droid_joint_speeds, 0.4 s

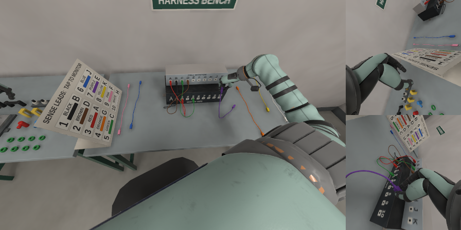R joints -9 61 23 105 112 -88 -30, 367 -480 188, 18 -15 -97, 63 78 -1, 2, tips 15 28 104, 16 47 106, 5 38 53. L joints 66 87 -51 105 112 -69 7, 500 325 353, 17 18 -97, -72 70 0, 15, tips 13 -20 104, 13 -59 105, 5 -36 62. Torso joints 359. Base. Head -26 55. Camera 71 -33 628, 49 -25 -83, -44 -90 1

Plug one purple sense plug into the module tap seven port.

[0.39, -0.34, -0.58, -0.44, -0.10, -0.06, -0.57, 1.00, 0.000, 0.000, 0.000, 0.000, 0.000, 0.000, 0.000, 0.000, 0.000, 0.00, 0.00, 0.00, 0.00, 0.00, 0.00, 0.00, 0.81, 0.000, 0.000, 0.000, 0.000, 0.000, 0.000, 0.000, 0.000, 0.000, -0.002, 0.000, 0.000, 0.000, 0.00, 0.00]
